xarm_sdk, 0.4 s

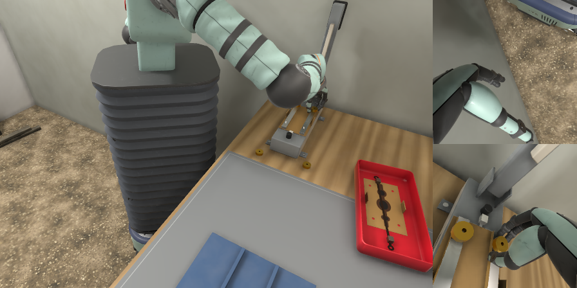R 495 -135 837, -1 -2 -100, 90 44 -1, 27, tips 14 19 104, 20 59 105, 5 59 105. L -102 383 500, -68 30 -67, -70 -1 71, 81, tips 13 10 103, 18 -89 104, 3 -89 105. Base. Camera -2 -906 1366, 15 75 -64, 98 -17 3
right.set_servo_cartesian([494.6, -135.1, 836.6, -179.2, 0.7, 116.0])
right.set_gripper_position(283)
right.move_thumb(14.1, 19.5, 104.3)
right.move_index(20.2, 59.1, 105.4)
right.move_middle(4.5, 58.8, 104.8)
left.set_servo_cartesian([-102.4, 382.8, 500.2, 133.0, 12.4, -102.5])
left.set_gripper_position(850)
left.move_thumb(12.7, 10.3, 103.3)
left.move_index(17.8, -89.0, 104.3)
left.move_middle(3.4, -89.5, 105.3)
base.move(0.0, 0.0, 0.0)

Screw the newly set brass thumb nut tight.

right.set_servo_cartesian([497.0, -135.8, 838.0, -179.4, 0.1, 158.1])
right.set_gripper_position(295)
right.move_thumb(13.4, 18.9, 104.3)
right.move_index(20.2, 58.5, 105.3)
right.move_middle(5.5, 59.7, 104.8)
left.set_servo_cartesian([-102.3, 383.1, 500.0, 133.0, 12.3, -102.5])
base.move(0.1, 0.0, 0.0)
